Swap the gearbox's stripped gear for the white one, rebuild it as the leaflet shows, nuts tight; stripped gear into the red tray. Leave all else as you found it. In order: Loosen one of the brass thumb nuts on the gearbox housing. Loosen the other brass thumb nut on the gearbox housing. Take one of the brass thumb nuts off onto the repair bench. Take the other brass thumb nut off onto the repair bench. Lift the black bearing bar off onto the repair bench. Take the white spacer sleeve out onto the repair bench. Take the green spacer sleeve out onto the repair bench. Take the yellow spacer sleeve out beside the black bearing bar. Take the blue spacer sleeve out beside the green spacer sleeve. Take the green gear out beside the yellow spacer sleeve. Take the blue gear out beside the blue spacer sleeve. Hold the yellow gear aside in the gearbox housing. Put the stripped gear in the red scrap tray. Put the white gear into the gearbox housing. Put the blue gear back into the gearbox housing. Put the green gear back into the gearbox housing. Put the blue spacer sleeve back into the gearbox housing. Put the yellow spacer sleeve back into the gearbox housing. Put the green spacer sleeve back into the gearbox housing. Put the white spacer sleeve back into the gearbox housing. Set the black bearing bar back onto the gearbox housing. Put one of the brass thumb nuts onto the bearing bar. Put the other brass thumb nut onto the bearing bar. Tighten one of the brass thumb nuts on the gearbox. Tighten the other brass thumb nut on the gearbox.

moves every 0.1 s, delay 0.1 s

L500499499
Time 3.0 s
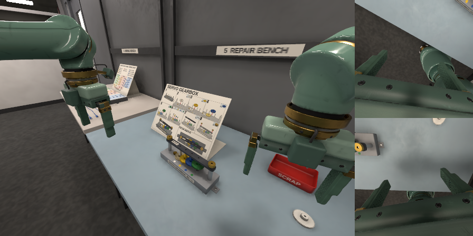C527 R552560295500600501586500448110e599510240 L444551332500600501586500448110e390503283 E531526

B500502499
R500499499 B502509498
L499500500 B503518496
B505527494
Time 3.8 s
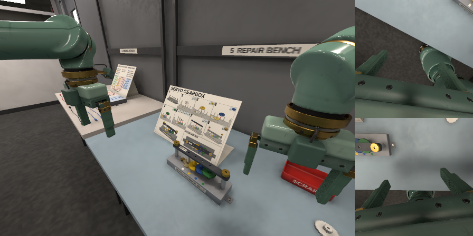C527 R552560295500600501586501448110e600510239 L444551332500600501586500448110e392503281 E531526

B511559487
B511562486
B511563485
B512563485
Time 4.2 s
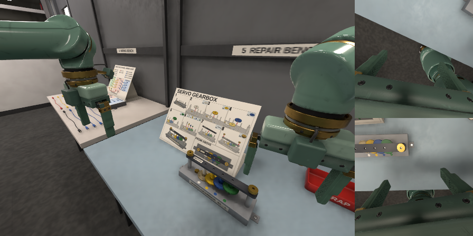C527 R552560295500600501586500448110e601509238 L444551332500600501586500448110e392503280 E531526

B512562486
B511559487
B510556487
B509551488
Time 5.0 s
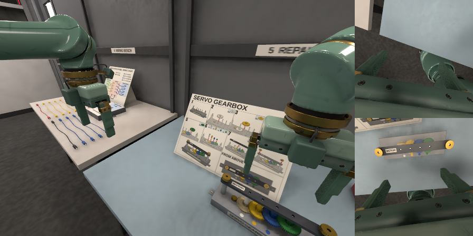C527 R552560295500600500586500448110e600509239 L444551332500600501586500448110e392503282 E531526

B502510498
hold
hold
hold
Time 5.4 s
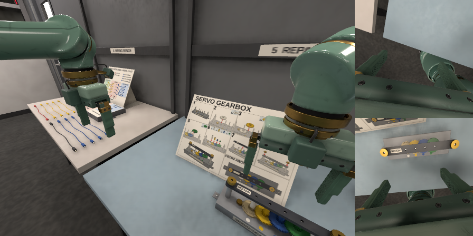C527 R552560295500600501586500448110e599509240 L444551332500600501586500448110e390503283 E531526

hold
hold
hold
E497502
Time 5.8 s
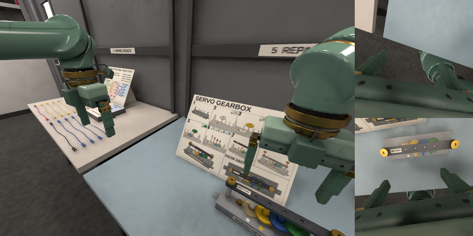C527 R552560295500600501586500448110e599509240 L444551332500600501586500448110e390503283 E531526

E479512
E448530
E414549
E390563
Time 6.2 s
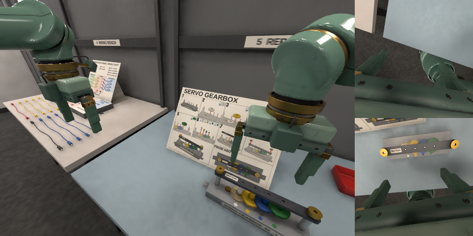C531 R543559301500600501591500459110e596508252 L432549325500600501591500459110e384501270 E524530

E384567
E397560
E427542
hold
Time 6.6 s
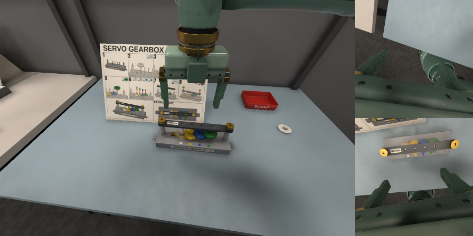C544 R509553313500600500600500500110e578502290 L398544289500600501600500500110e377496220 E500544

hold
hold
hold
hold
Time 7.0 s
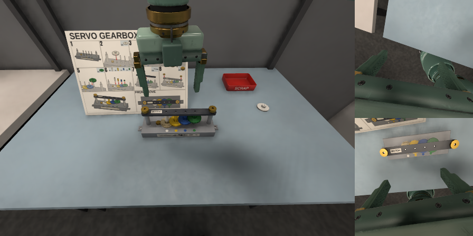C549 R497552314500600500599500514110e569501301 L390542275500600501599500514110e379494204 E492549

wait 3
L499501499501501499500
L497502498502503497500
L495504497503506496500e493513493
L495507498504508494500e491517491
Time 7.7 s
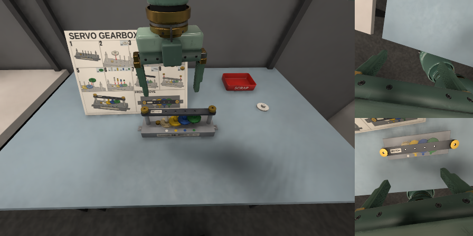C549 R497552315500600500599500514110e569501301 L389543275502600503599497510110e378496203 E492549

L496510499505511493500e488524491
L496512500507514492500e486531492
L499515502508518491500e485536495
L504517506509521491500
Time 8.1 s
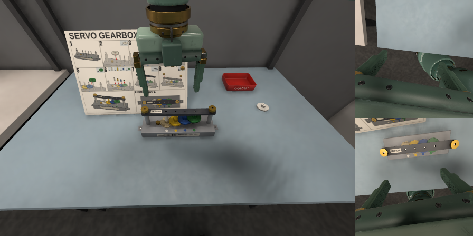C549 R497552314500600500599500514110e569501301 L387548275515598510599486491110e373506199 E492549

L509518511511525491500
L515518517513529491500e486544514
L523517522514532493500e487546524
L531514526515535495500e490542533
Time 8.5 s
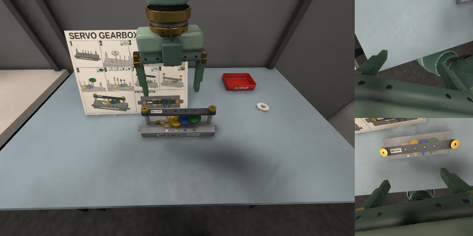C549 R497551314500600500599500514110e569501301 L392556280533593517585478451110e367524201 E492549

Re500500499 L537511529516538496500e494536541
L540511530515537497500e498528545
L543509531513536499500e503517552
L545508529511536502500e507508555
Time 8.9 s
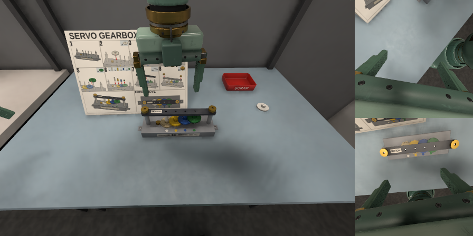C549 R497552315500600500599500514110e569501301 L408561293547587514544490411110e364540219 E492549

L546505526510536505500e511498555
L544503523510535508500e515489553
L541501520510534510500e518482549
L536500517509532512500e520474543
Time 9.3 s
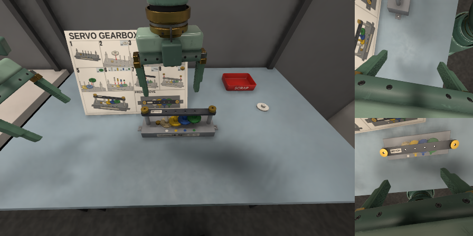C549 R497552315500600500599500514110e568501301 L427564305543590501492506400110e368540242 E492549

L529499514508529513500e521470536
L522498512507526514500e522469530
L515498510506523515500e522468524
L510497509505519515500e520468517
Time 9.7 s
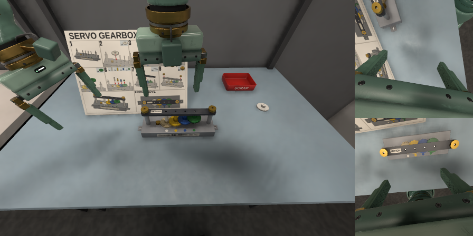C549 R497552315500600500599500514110e568501301 L438564311524597497450509414110e378528259 E492549

L506496507505516513500e518474513
L503496506504512511500e515478509
L501496505503509509500e513482507
L501497503502506507500e510487504
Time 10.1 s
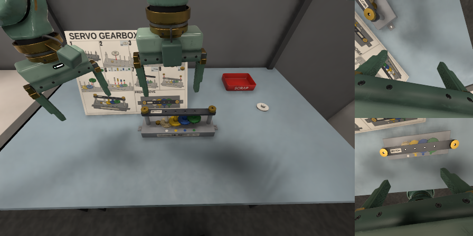C549 R497552315500600500599500514110e568501301 L440563314505600499431503428110e386517265 E492549

L500498501501504504500
hold
hold
hold
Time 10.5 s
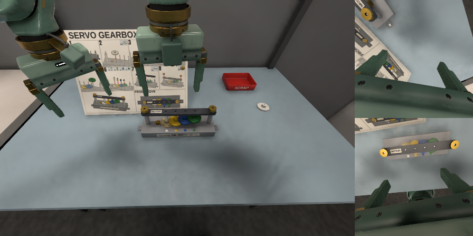C549 R497551314500600500599500514110e569500301 L440561315500600500427500432110e388513266 E492549

hold
R502501500500521500460
R503502501500542500460
R505502501500551500460
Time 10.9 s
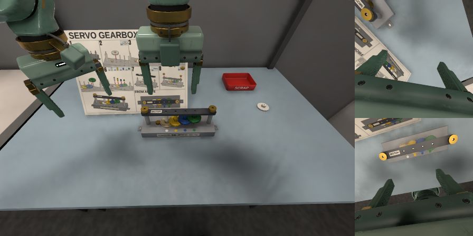C549 R498552314500600500600500493077e569501301 L441562315500600500427500431110e388513266 E492549

R507503501500552499470
R508504502500552499500
R509505503500551500500
R510506503501551500500
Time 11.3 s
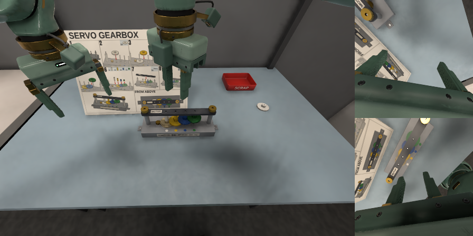C549 R501553316500600500567500426040e571503302 L441561315500600500427500431110e388513266 E492549

R512507504501551500500 L502499500500503500460
R513507504500551500500 L506501501500519500460
R514508504500551500500 L512503503500537500460
R514508504500551499500 L520505506500546500469
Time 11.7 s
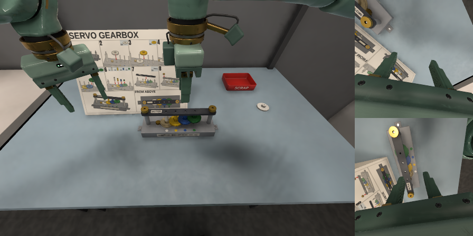C549 R506557318500600500497500400040e576506303 L442562315500600500415500447061e389514267 E492549

R514508505500552499500 L527507508500548500500
R514508505501552500500 L532508509500548500500
R514508504501551500500 L535509510500548499500
R514508504500551499500 L536509511500547499500
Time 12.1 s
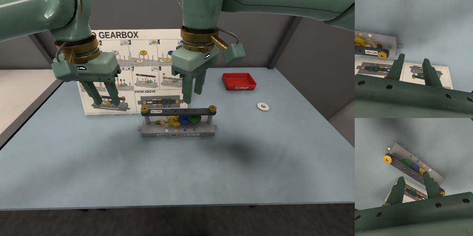C549 R512560320500600500429500430040e581510303 L454565319500600500401500515040e395521276 E492549

R514508504500552499500 L535509510500547500500
R513508504500551500500 L532508509500548500500
R514508504500551500500 L527507508501548500500
R514508505500552499500 L520505506501547499500
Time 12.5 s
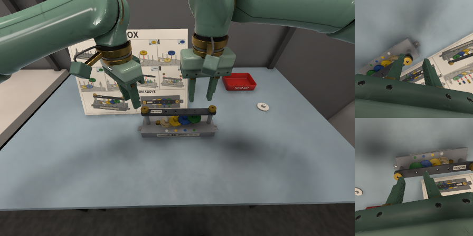C549 R517564322500600500401500489040e587515303 L467569323500600499428500570040e408530286 E492549

R513508504501552499500 L513503503500544499500
R512507504501551499500 L507501501500528500500
R511506503500551499500 L503500500501510500500
R510505503500551500500
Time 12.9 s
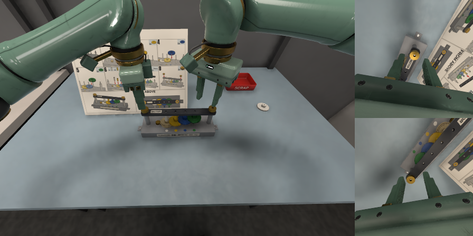C549 R523567324500600500427500569040e591520303 L473570325500600500481500598040e415538289 E492549

R508505502500551500500e507515500
R507504502500552499500e505515501
R506503501500551499500
R504503501500551499500
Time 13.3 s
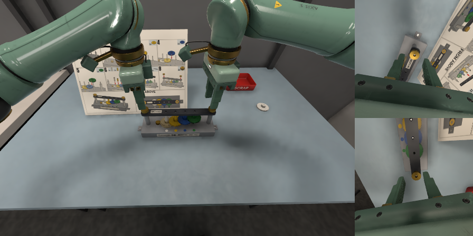C549 R527570326500600500495500600040e594526303 L473571325500600500481500598040e415538289 E492549

R502501500501548500500
R501500499501530500500
R501500499500511500500
hold
